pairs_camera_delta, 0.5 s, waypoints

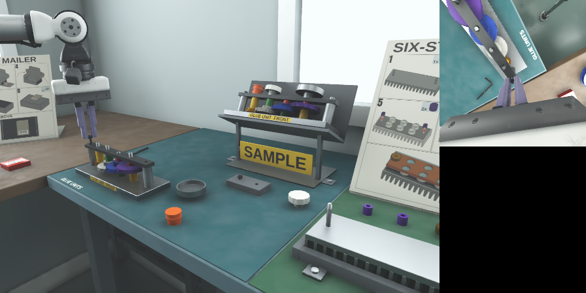R -298 -32 723, 4 95 31, -87 19 -46, 8. Base. Camera 269, -4 -95 -30

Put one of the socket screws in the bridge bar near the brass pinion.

position x=+0 y=+5 z=+2 grip=-8 | base forward=+0 left=+0 turn_left=+0.0
